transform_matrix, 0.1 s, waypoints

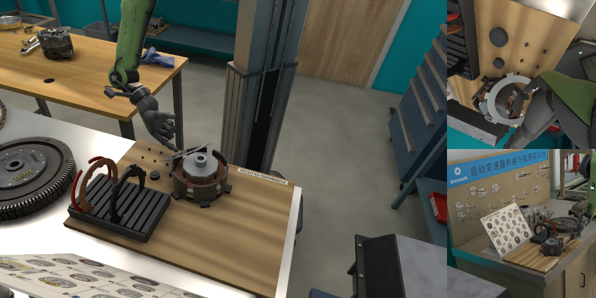R 68 -459 113, 92 38 4, 3 3 -100, 69, tips 15 -11 123, 17 105 124, 6 42 78, -10 40 66. Base. Camera 653 -704 617, -61 44 -66, 53 84 7
matrix: 0.381 0.031 0.924 0.068 -0.925 0.029 0.380 -0.459 -0.015 -0.999 0.040 0.113; gripper: 0.069; thumb: 0.015 -0.011 0.123; index: 0.017 0.105 0.124; middle: 0.006 0.042 0.078; ring: -0.010 0.040 0.066
base: 0.000 0.000 0.000

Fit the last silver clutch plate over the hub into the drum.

matrix: 0.371 0.033 0.928 0.068 -0.929 0.029 0.370 -0.460 -0.015 -0.999 0.042 0.115; gripper: 0.070; thumb: 0.015 -0.012 0.123; index: 0.015 0.105 0.124; middle: 0.006 0.043 0.074
